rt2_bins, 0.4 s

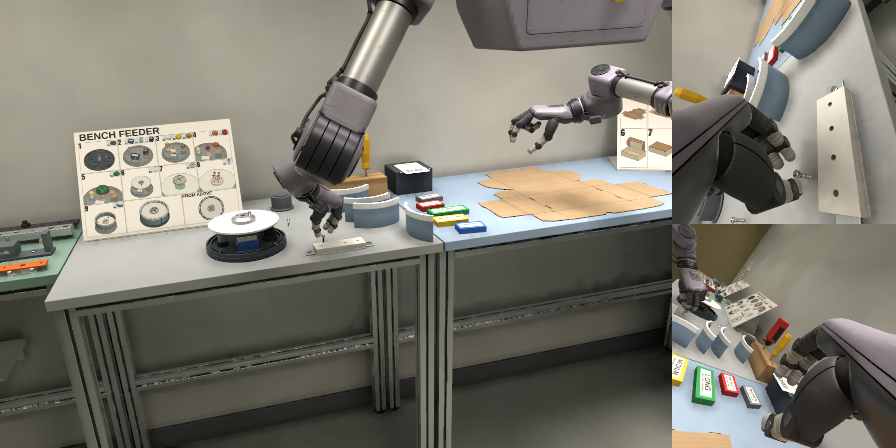R 430 -221 177, 25 51 -83, 37 74 56, 40, tips 15 19 124, 23 74 126, 5 75 125, -11 40 66, -27 37 60. L 352 350 39, 34 10 -94, -50 86 -9, 19, tips 15 -30 125, 22 -64 126, 5 -64 125, -11 -40 66, -27 -38 59. Base. Camera -885 591 503, 92 -20 -34, -23 -97 -6

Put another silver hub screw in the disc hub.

0 128 128 128 128 128 128 147 128 128 128 128 128 128 128 128 128 128 128 128 128 128 128 128 128 119 128 128 128 205 128 128 128 128 128 128 128 128 128 128 128 128 128 128 128 128 128 128
